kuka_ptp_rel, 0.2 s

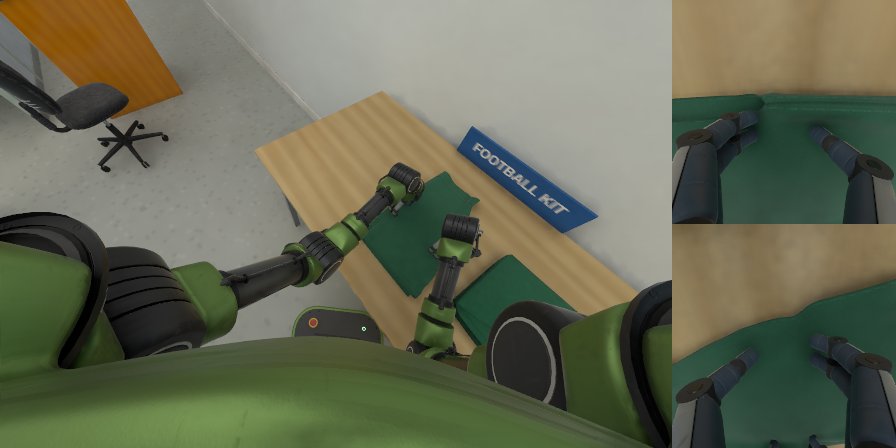R joints 12 -10 124 -24 -82 -145, 418 -336 34, -1 0 -100, -65 76 0, 56, tips 0 -37 145, 12 36 146, -12 36 147. L joints -39 33 64 10 -59 164, 576 -203 20, 0 0 -100, 61 -80 0, 56, tips 0 37 145, 12 -36 147, -12 -36 147. Torso joints 568. Base. Camera 95 5 773, 45 5 -89, 11 -99 0

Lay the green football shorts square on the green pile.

R: PTP_REL {A1 -0.18, A2 -0.08, A3 -0.73, A4 -0.15, A5 0.67, A6 0.49}
R: GRIP(56.0)
L: GRIP(54.9)
L: SET_thumb({thumb_x 0.0, thumb_y 0.2, thumb_z 1.1})
